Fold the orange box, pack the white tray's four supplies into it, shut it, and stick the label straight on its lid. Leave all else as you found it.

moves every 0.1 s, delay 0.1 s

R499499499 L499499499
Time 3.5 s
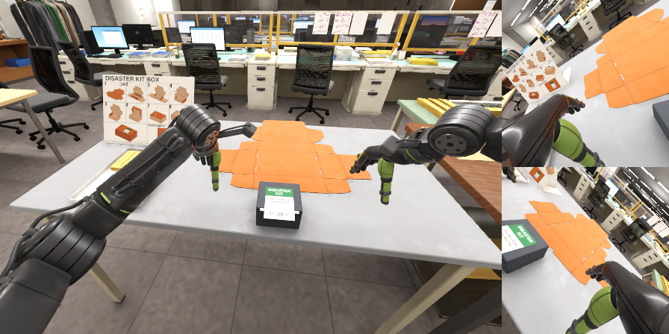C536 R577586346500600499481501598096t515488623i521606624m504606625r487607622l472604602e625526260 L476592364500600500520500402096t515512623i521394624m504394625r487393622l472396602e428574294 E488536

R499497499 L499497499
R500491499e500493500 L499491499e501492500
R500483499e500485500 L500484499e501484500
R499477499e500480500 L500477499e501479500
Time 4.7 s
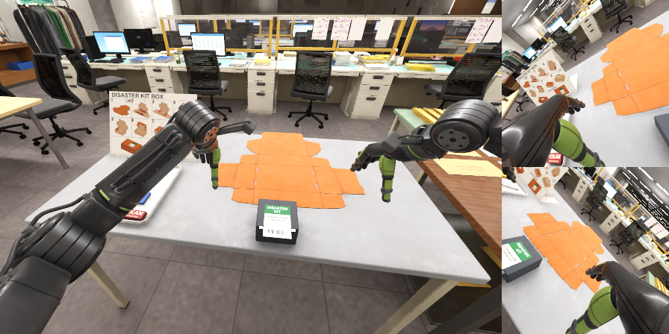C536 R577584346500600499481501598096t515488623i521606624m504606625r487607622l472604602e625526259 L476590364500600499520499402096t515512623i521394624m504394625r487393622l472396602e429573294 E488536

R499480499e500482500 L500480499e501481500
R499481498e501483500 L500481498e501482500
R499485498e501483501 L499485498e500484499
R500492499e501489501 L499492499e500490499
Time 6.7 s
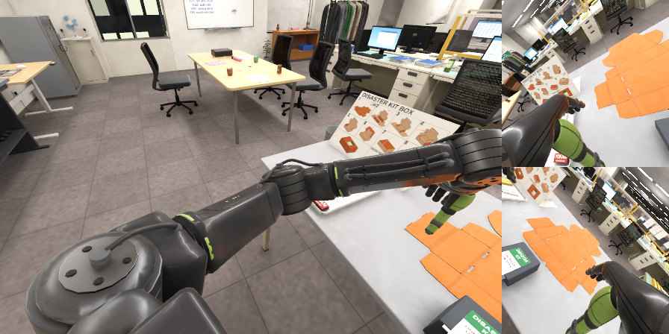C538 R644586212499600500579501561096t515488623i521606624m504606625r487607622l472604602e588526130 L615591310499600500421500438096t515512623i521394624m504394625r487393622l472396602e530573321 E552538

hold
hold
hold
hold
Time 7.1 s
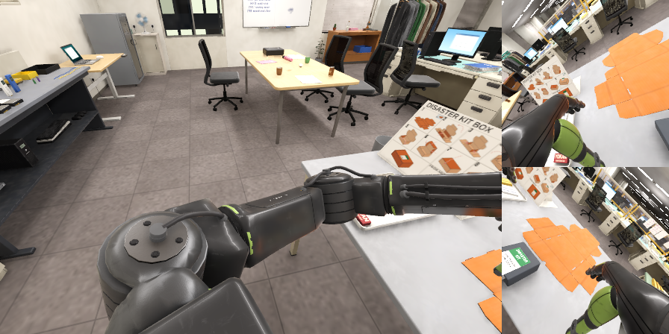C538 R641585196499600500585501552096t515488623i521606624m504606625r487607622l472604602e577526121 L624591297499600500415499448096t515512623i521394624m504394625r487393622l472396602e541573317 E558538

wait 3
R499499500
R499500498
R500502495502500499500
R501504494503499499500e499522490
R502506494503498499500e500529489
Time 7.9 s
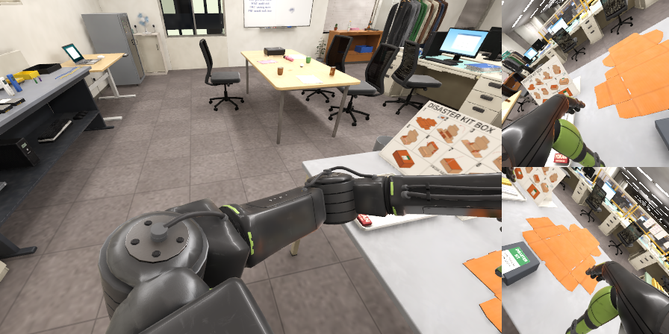C538 R642587195500600502585499552096t515488623i521606624m504606625r487607622l472604602e577531118 L624591297499600500415499448096t515512623i521394624m504394625r487393622l472396602e541573317 E558538

R502509495504498499500e501534490
R501512500505497499500e502539492
R500514507505494499500e505547495
R499516515505492499500e509551501
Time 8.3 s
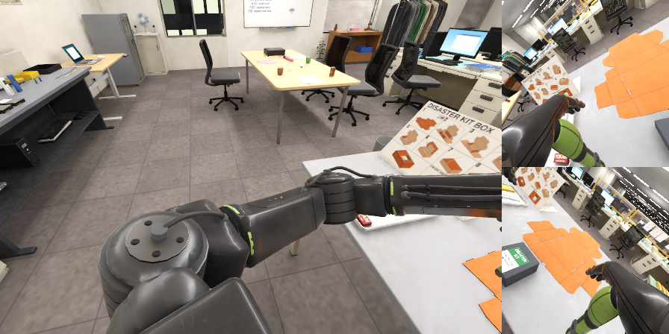C538 R643591194501600509583494556096t515488623i521606624m504606625r487607622l472604602e578548115 L624591297499600500415500448096t515512623i521394624m504394625r487393622l472396602e541573318 E558538

R498515525505490498500e514551510
R496515534505489498500e516551516
R494509543505487496500e519545523
R492506548504485495500e520541528
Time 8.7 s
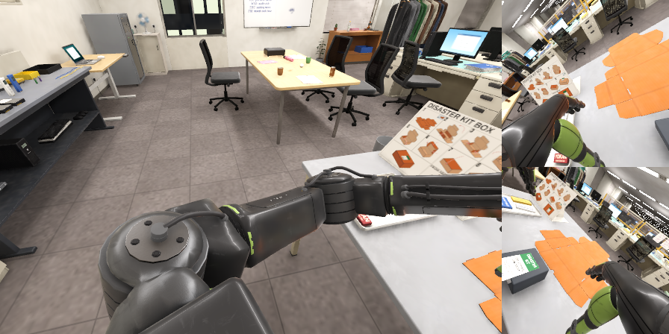C538 R643598207501599517573488567096t515488623i521606624m504606625r487607622l472604602e584569121 L624591298499600500415500448096t515512623i521394624m504394625r487393622l472396602e541573318 E558538

R490501551503484494500e521534532
R488496551502485494500e521527535
R487493548502486493500e519520534
R487492542502487493500e516514531
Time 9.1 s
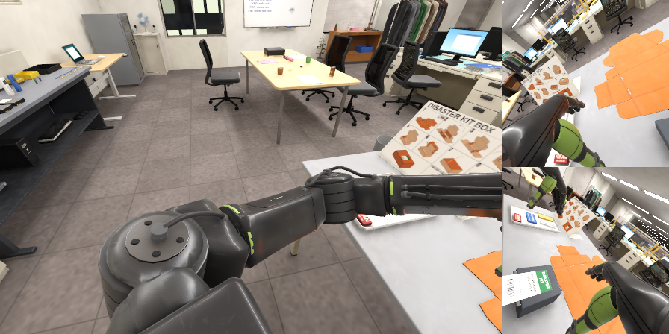C538 R639599229505598521554479582096t515488623i521606624m504606625r487607622l472604602e593581136 L624591297499600500415500448096t515512623i521394624m504394625r487393622l472396602e540573317 E558538

R488491535501489494500e513510526
R490492526501492496500
R493494516501496497500
hold
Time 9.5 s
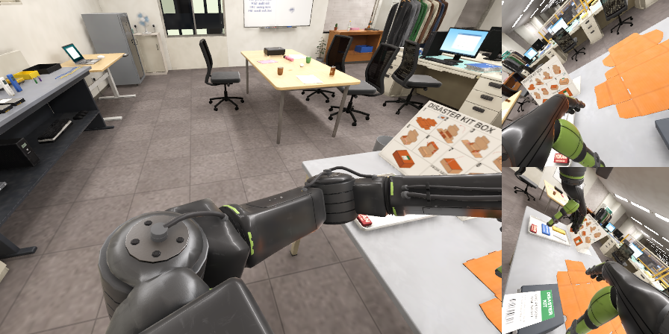C538 R635596243510597523539475588096t515488623i521606624m504606625r487607622l472604602e598584144 L624591297499600500415499448096t515512623i521394624m504394625r487393622l472396602e541573317 E558538

R497498501500499500500
R498499500
hold
hold
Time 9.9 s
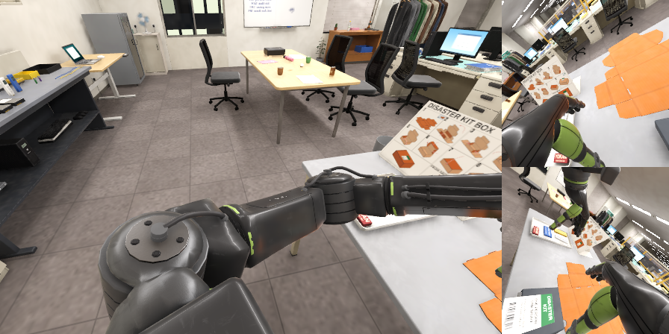C538 R635595243510597524538474589096t515488623i521606624m504606625r487607622l472604602e598584145 L624591297499600500415500448096t515512623i521394624m504394625r487393622l472396602e541573317 E558538

hold
hold
R497497501
hold
hold
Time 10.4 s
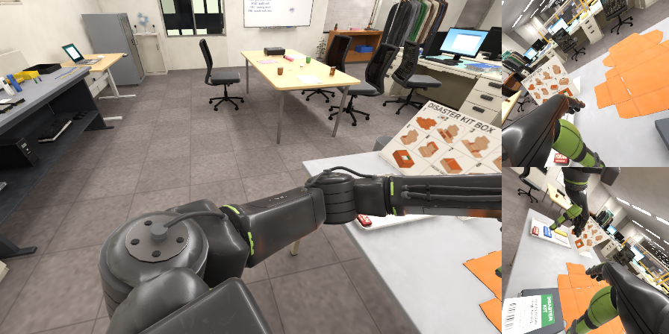C538 R634595244510597524538474589096t515488623i521606624m504606625r487607622l472604602e598584145 L624591297499600500415499448096t515512623i521394624m504394625r487393622l472396602e541573317 E558538

hold
E496501
E478505
E449511
E415518
E385524
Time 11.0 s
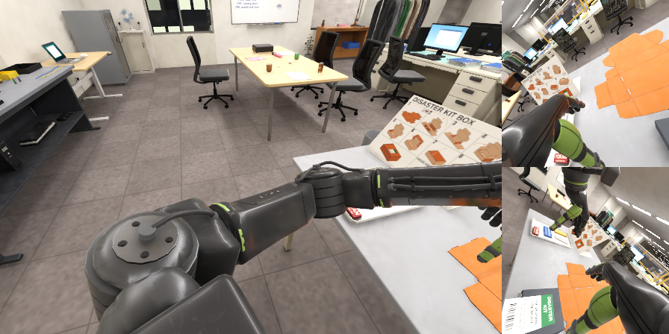C539 R631594260507597525527474593096t515488623i521606624m504606625r487607622l472604602e607584158 L614591312499600500422499437096t515512623i521394624m504394625r487393622l472396602e529572322 E551539

E366528
E361529
E370527
E393522
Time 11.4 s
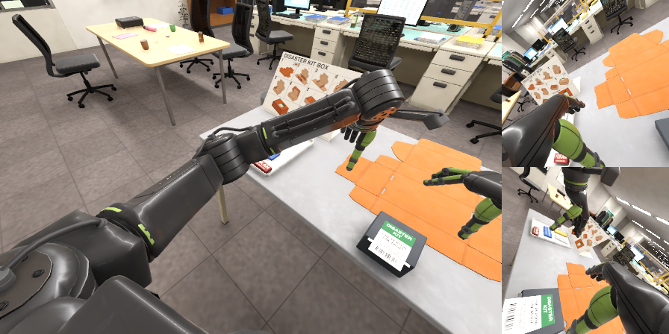C546 R592591325493597524473474593096t515488623i521606624m504606625r487607622l472604602e627581226 L550588360500600500467499405096t515512623i521394624m504394625r487393622l472396602e473569323 E519546

E427515
hold
hold
hold
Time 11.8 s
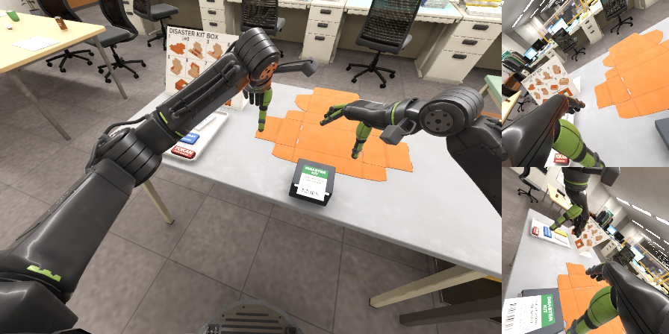C550 R558590349486597521447474581096t515488623i521606624m504606625r487607622l472604602e621579265 L508586369500600500497499400096t515512623i521394624m504394625r487393622l472396602e445568310 E501550

hold
hold
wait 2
B501501500
B502505500
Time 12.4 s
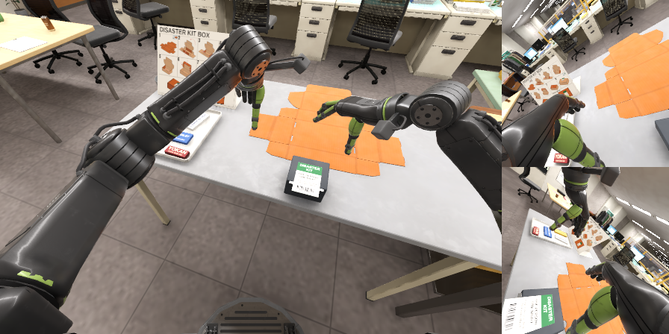C550 R556590350485597521445474580096t515488623i521606624m504606625r487607622l472604602e620579267 L505586369500600500499500400096t515512623i521394624m504394625r487393622l472396602e444568310 E500550

B504510500
B506516501
B509522501
B511527501
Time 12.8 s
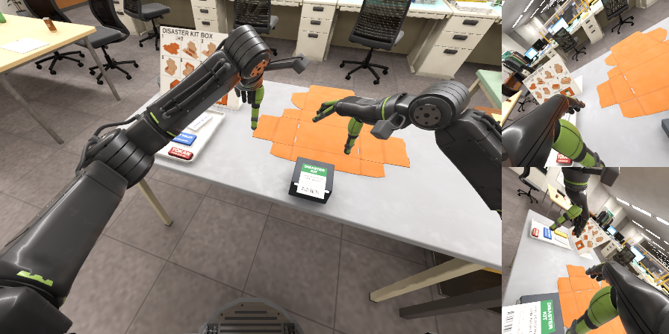C550 R555590350485597521445474580096t515488623i521606624m504606625r487607622l472604602e619579268 L504586370500600500499500400096t515512623i521394624m504394625r487393622l472396602e443568310 E500550

B513532501
B515537502
B517541502
B519545501
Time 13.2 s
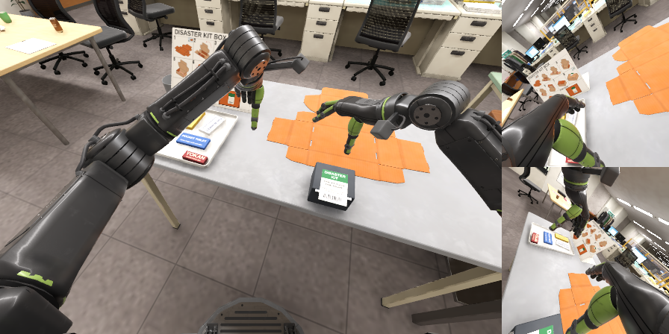C550 R556590350485597521445474580096t515488623i521606624m504606625r487607622l472604602e619579267 L504586370500600500499500400096t515512623i521394624m504394625r487393622l472396602e443568310 E500550

B521550501
B522553502
B523556503
B524560502
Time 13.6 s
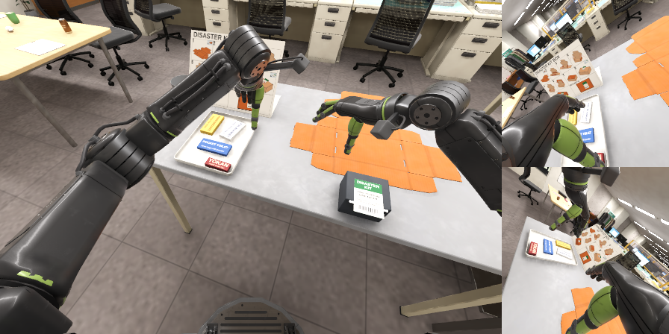C550 R556590350485597521445474580096t515488623i521606624m504606625r487607622l472604602e620579267 L505586369500600499499499400096t515512623i521394624m504394625r487393622l472396602e443568310 E500550

B525562502
B526564502
B527566503
B528567503
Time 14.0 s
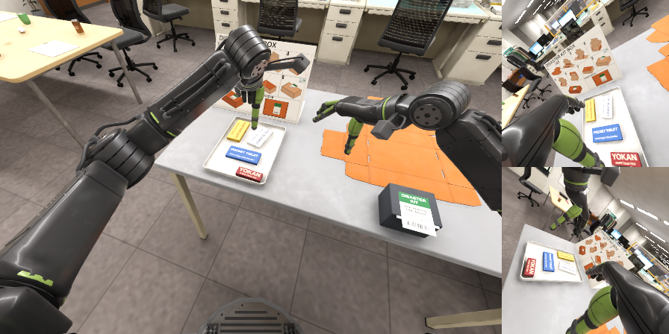C550 R556590350485597521445474580096t515488623i521606624m504606625r487607622l472604602e620579267 L505586369500600500499500400096t515512623i521394624m504394625r487393622l472396602e443568310 E500550

B528568503
B528568502
B528568502
B528567502
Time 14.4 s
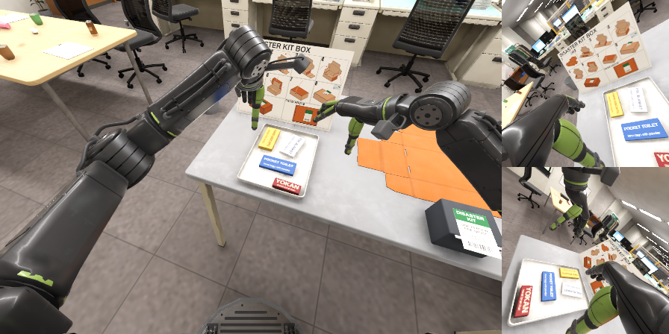C550 R556590350485597521445474580096t515488623i521606624m504606625r487607622l472604602e620579267 L505586369500600499499499400096t515512623i521394624m504394625r487393622l472396602e444568309 E500550

B527566503
B526564503
B526563502
B525561502
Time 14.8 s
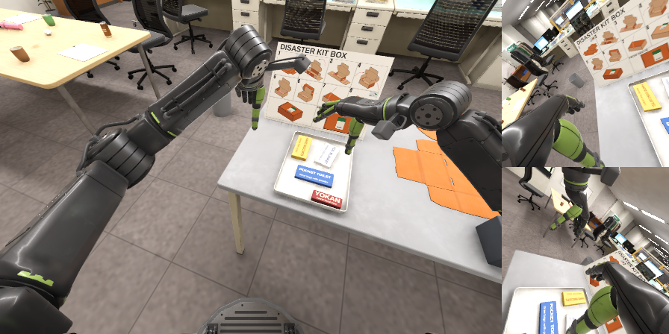C550 R556590350485597521445474580096t515488623i521606624m504606625r487607622l472604602e621579267 L505586369500600499499499400096t515512623i521394624m504394625r487393622l472396602e444568309 E500550

B524558502
B522554502
B521551502
B519547502
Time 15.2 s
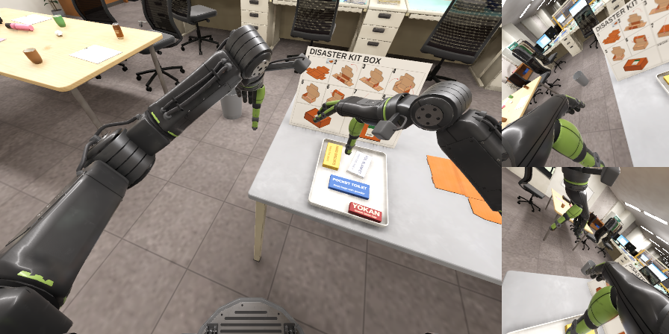C550 R556590350485597521445475580096t515488623i521606624m504606625r487607622l472604602e621579266 L505586369500600499499499400096t515512623i521394624m504394625r487393622l472396602e444568309 E500550

B518543501
B516538501
B514534501
B512529501
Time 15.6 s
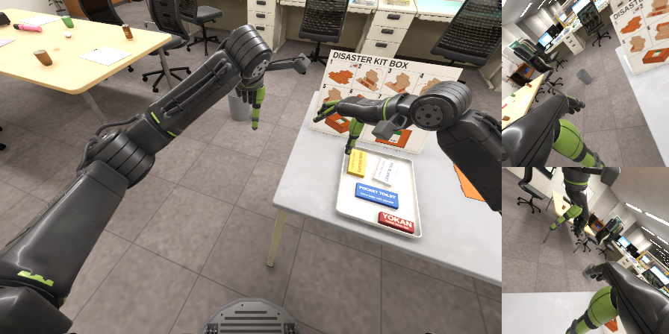C550 R556590350485597521445475580096t515488623i521606624m504606625r487607622l472604602e621579266 L505586369500600499499499400096t515512623i521394624m504394625r487393622l472396602e445568309 E500550

B510523501
B507518501
B505513501
B503507500
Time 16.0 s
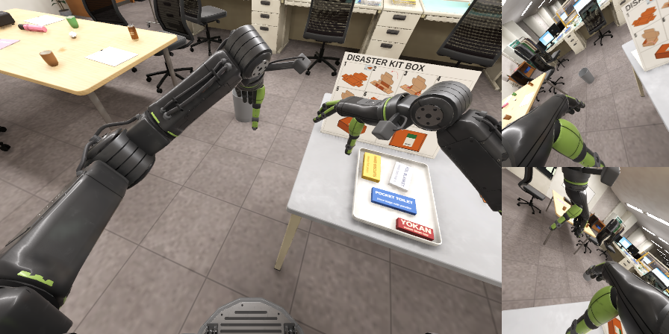C550 R556590350485597521445475580096t515488623i521606624m504606625r487607622l472604602e622579266 L505586369500600499499499400096t515512623i521394624m504394625r487393622l472396602e445568309 E500550

B502503500
B504503500
B509506500
B515511500
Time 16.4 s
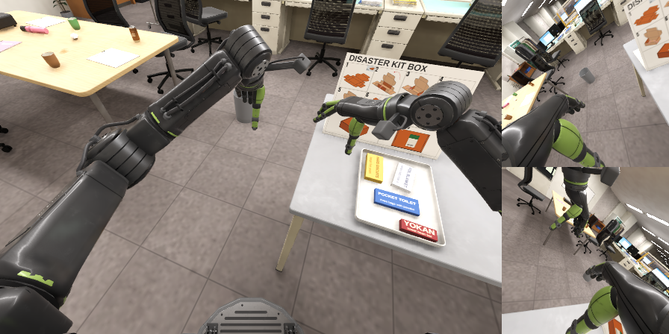C550 R556590350485597521445474580096t515488623i521606624m504606625r487607622l472604602e619579268 L505586370499600500499500400096t515512623i521394624m504394625r487393622l472396602e443568311 E500550

B521515501
B526519501
B531523501
B535527500
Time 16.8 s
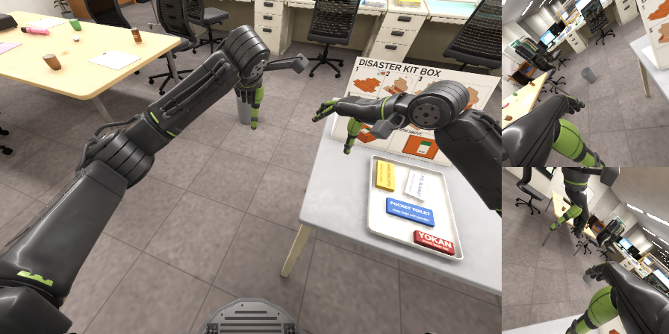C550 R556590351485597521445474580096t515488623i521606624m504606625r487607622l472604602e620579268 L504586370500600499499499400096t515512623i521394624m504394625r487393622l472396602e443568310 E500550

B539529500
B544532501
B547535501
B550537501
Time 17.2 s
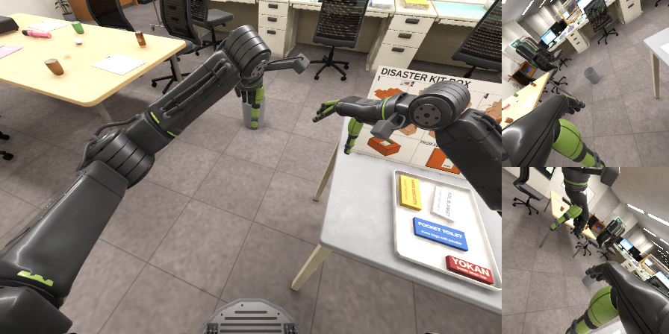C550 R556590350485597521445474580096t515488623i521606624m504606625r487607622l472604602e620579268 L505586370500600500499500400096t515512623i521394624m504394625r487393622l472396602e443568310 E500550

B553539501
B555541502
B557542501
B558542501
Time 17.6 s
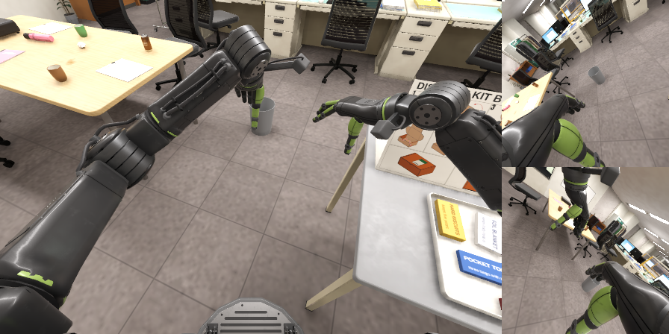C550 R556590350485597521445474580096t515488623i521606624m504606625r487607622l472604602e620579267 L505586370500600500499500400096t515512623i521394624m504394625r487393622l472396602e444568310 E500550

B558543501
B558543502
B558542501
B556542501
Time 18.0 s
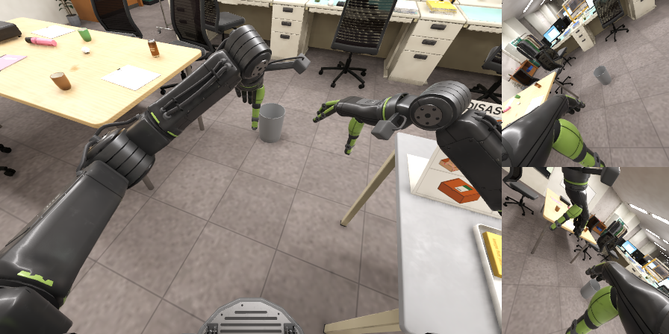C550 R556590350485597521445474580096t515488623i521606624m504606625r487607622l472604602e620579267 L505586369500600499499499400096t515512623i521394624m504394625r487393622l472396602e444568309 E500550

B554541501
B552539501
B550536501
B547534501
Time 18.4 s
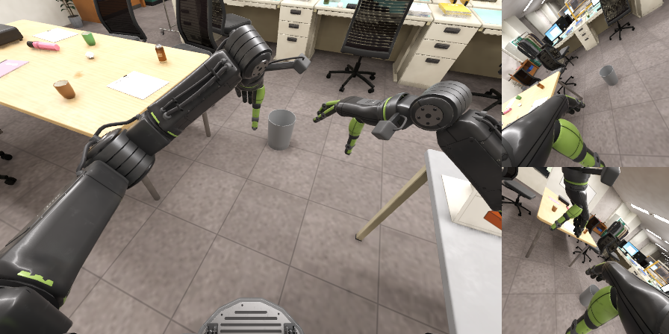C550 R556590350485597521445474580096t515488623i521606624m504606625r487607622l472604602e623579264 L505586369500600499499499400096t515512623i521394624m504394625r487393622l472396602e446568306 E500550

B544532501
B539529501
B535526501
B530522501
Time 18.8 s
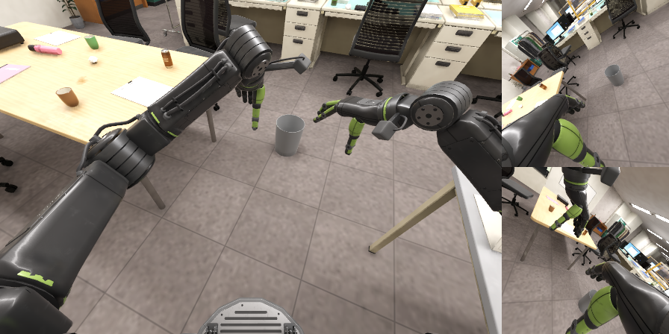C550 R556590350485597521445475580096t515488623i521606624m504606625r487607622l472604602e621579266 L505586369500600499499499400096t515512623i521394624m504394625r487393622l472396602e444568309 E500550

B525518500
B520515500
B515511500
B509507500
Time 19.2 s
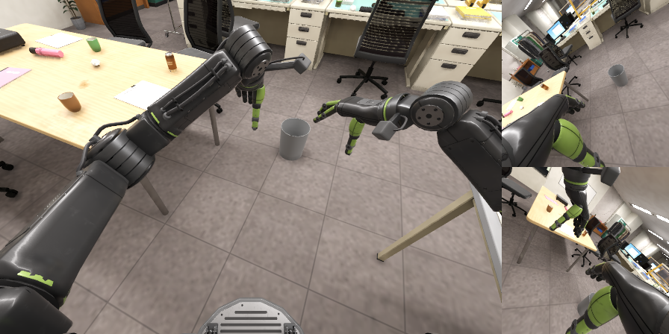C550 R556590349485597521445475580096t515488623i521606624m504606625r487607622l472604602e621579266 L505586369500600499499499400096t515512623i521394624m504394625r487393622l472396602e444568309 E500550

hold
B503499500
B506497500
B511496499
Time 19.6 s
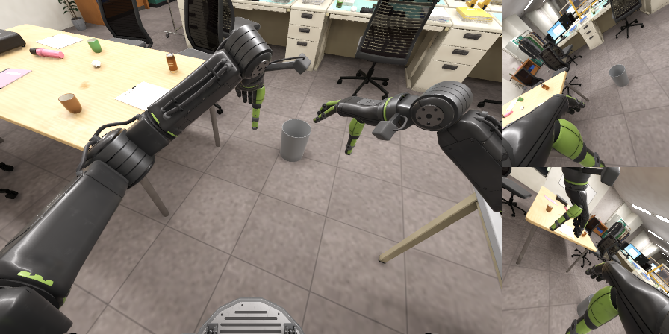C550 R556589350485597521445474580096t515488623i521606624m504606625r487607622l472604602e621579268 L505586369500600500499500400096t515512623i521394624m504394625r487393622l472396602e444568311 E500550

B515495498
B520494497
B525493497
B529491497
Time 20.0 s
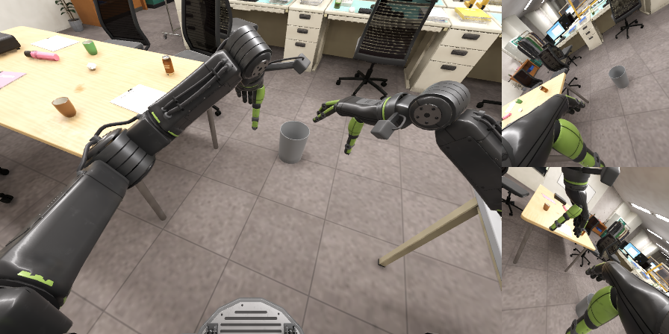C550 R556590351485597521445474580096t515488623i521606624m504606625r487607622l472604602e620579268 L505586370500600500499500400096t515512623i521394624m504394625r487393622l472396602e444568310 E500550

B533489497
B536488496
B540487495
B543486495
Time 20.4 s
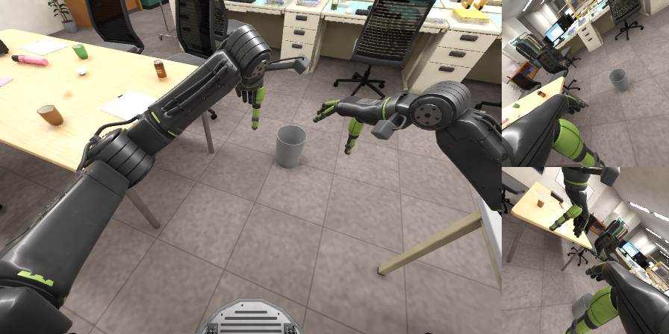C550 R556590350485597521445474580096t515488623i521606624m504606625r487607622l472604602e620579267 L505586370500600500499500400096t515512623i521394624m504394625r487393622l472396602e444568310 E500550

B547485495
B549484495
B552483494
B554483494
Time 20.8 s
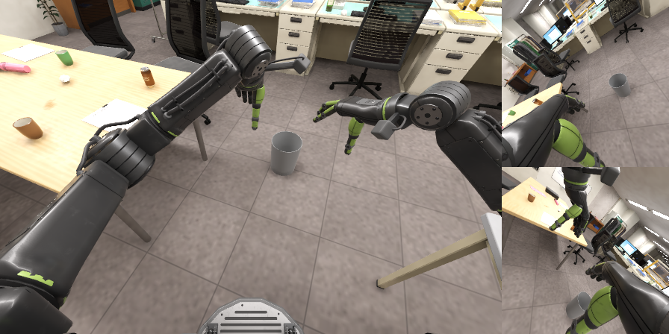C550 R556590350485597521445474580096t515488623i521606624m504606625r487607622l472604602e619579265 L505586370500600499499499400096t515512623i521394624m504394625r487393622l472396602e443568307 E500550

B556482494
B557482494
B558481493
B559481493
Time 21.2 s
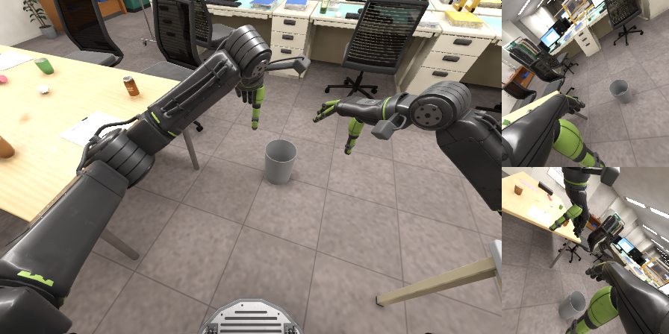C550 R556590350485597521445474580096t515488623i521606624m504606625r487607622l472604602e620579267 L505586369500600499499499400096t515512623i521394624m504394625r487393622l472396602e444568310 E500550

B560480493
B560480493
B560481493
B560481494
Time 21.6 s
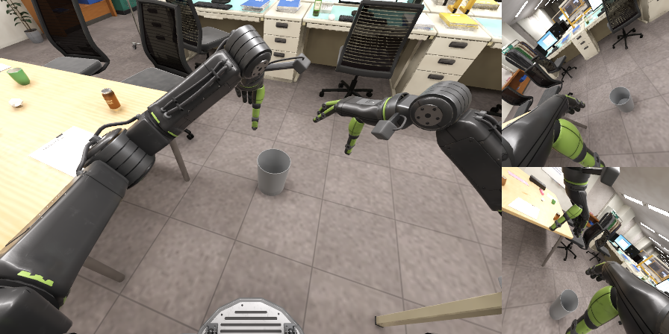C550 R556590350485597521445474580096t515488623i521606624m504606625r487607622l472604602e620579267 L505586369500600499499499400096t515512623i521394624m504394625r487393622l472396602e444568309 E500550

B559481494
B557482494
B555482493
B554482494
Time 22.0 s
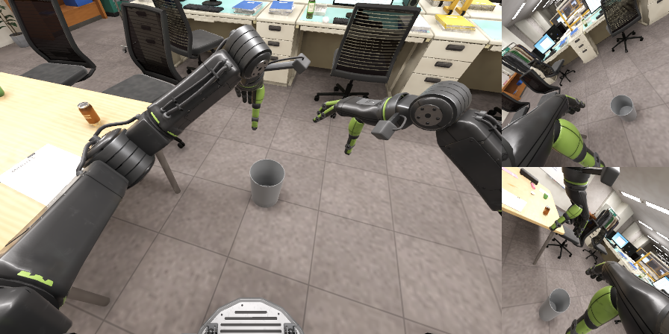C550 R556590350485597521445474580096t515488623i521606624m504606625r487607622l472604602e620579266 L505586369500600499499499400096t515512623i521394624m504394625r487393622l472396602e444568309 E500550

B552483494
B549485495
B546486495
B543486495
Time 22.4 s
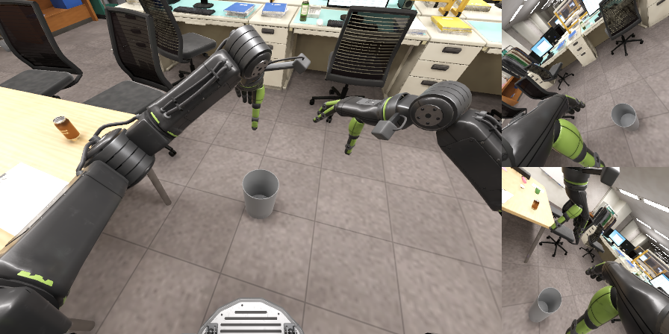C550 R556590350485597521445474580096t515488623i521606624m504606625r487607622l472604602e620579266 L505586369500600499499499400096t515512623i521394624m504394625r487393622l472396602e444568309 E500550

B539487495
B536488496
B532490497
B528491497
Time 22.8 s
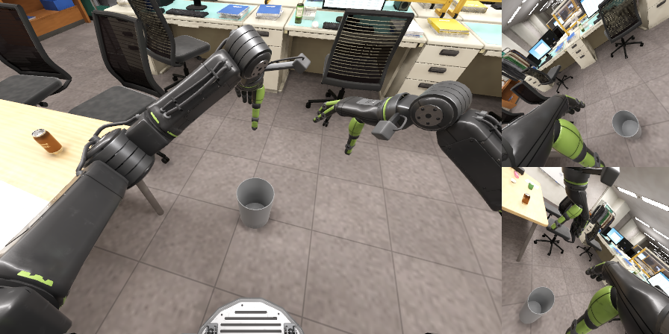C550 R556590350485597521445474580096t515488623i521606624m504606625r487607622l472604602e620579266 L505586369500600499499499400096t515512623i521394624m504394625r487393622l472396602e443568309 E500550

B524492497
B520494498
B515496498
B510497499
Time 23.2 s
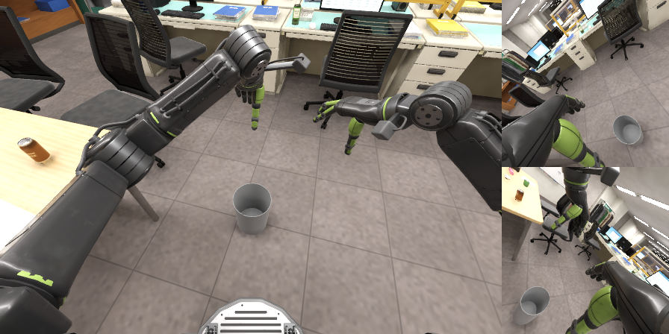C550 R556590350485597521445474580096t515488623i521606624m504606625r487607622l472604602e620579265 L505586369500600499499499400096t515512623i521394624m504394625r487393622l472396602e443568308 E500550

B506498499
B503499499
B504499495
B509497488
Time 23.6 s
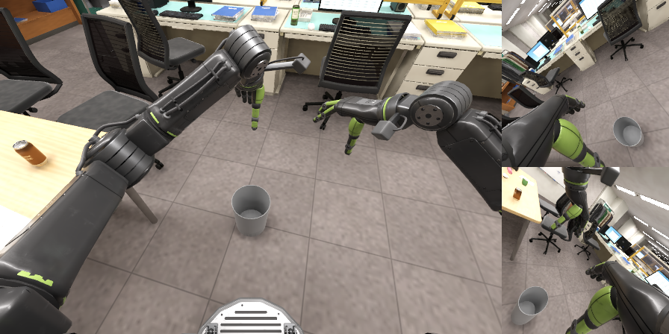C550 R556590350485597521445474580096t515488623i521606624m504606625r487607622l472604602e621579267 L505586369500600500499500400096t515512623i521394624m504394625r487393622l472396602e444568310 E500550

B515496480
B521494473
B527493466
B531491459
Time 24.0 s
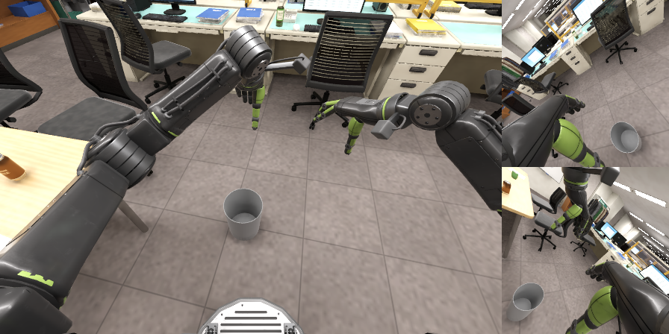C550 R556590351485597521445474580096t515488623i521606624m504606625r487607622l472604602e620579268 L505586370500600500499500400096t515512623i521394624m504394625r487393622l472396602e444568310 E500550

B535489453
B540488448
B544487443
B547485438
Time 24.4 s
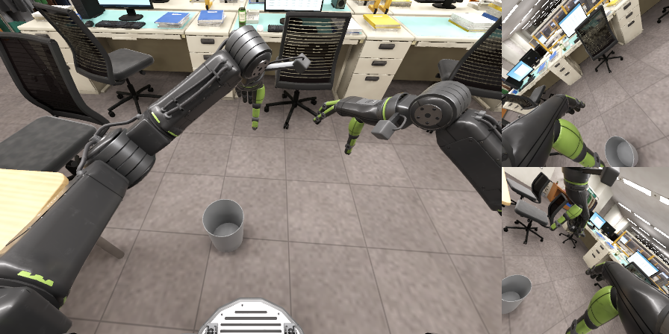C550 R556590350485597521445474580096t515488623i521606624m504606625r487607622l472604602e621579267 L505586370500600500499500400096t515512623i521394624m504394625r487393622l472396602e444568310 E500550

B550484434
B553483430
B555482427
B556482426
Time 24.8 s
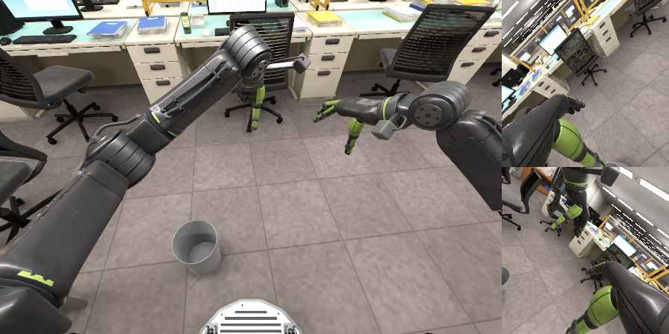C550 R556590350485597521445474580096t515488623i521606624m504606625r487607622l472604602e619579267 L505586369500600499499499400096t515512623i521394624m504394625r487393622l472396602e441568305 E500550

B557481425
B558481423
B557481423
B556482425
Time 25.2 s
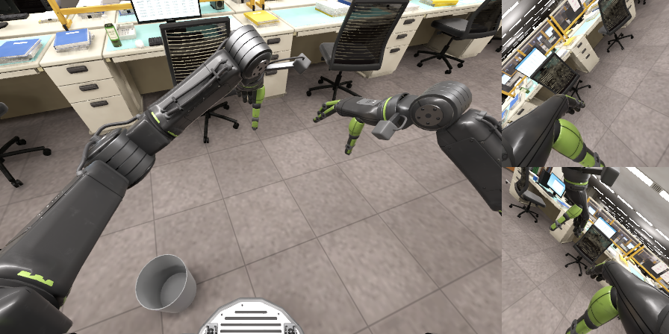C550 R556590350485597521445475580096t515488623i521606624m504606625r487607622l472604602e621579266 L505586369500600499499499400096t515512623i521394624m504394625r487393622l472396602e444568309 E500550

B556482427
B554483429
B552483432
B549484435
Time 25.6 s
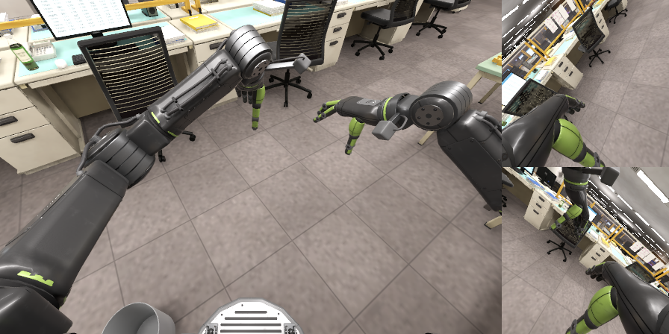C550 R556590350485597521445474580096t515488623i521606624m504606625r487607622l472604602e621579266 L505586369500600499499499400096t515512623i521394624m504394625r487393622l472396602e444568309 E500550

B546486439
B542487445
B538488450
B533490456
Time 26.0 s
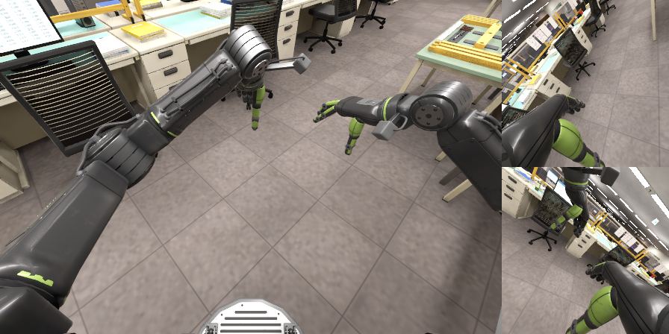C550 R556590350485597521445474580096t515488623i521606624m504606625r487607622l472604602e620579266 L505586369500600499499499400096t515512623i521394624m504394625r487393622l472396602e444568309 E500550

B529492462
B524494469
B518495476
B513496483
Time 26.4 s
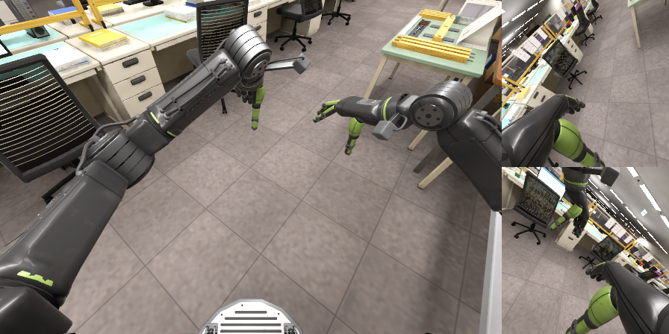C550 R556590349485597521445474580096t515488623i521606624m504606625r487607622l472604602e619579266 L505586369500600499499499400096t515512623i521394624m504394625r487393622l472396602e442568307 E500550

B508498490
hold
B503501497
B507502492
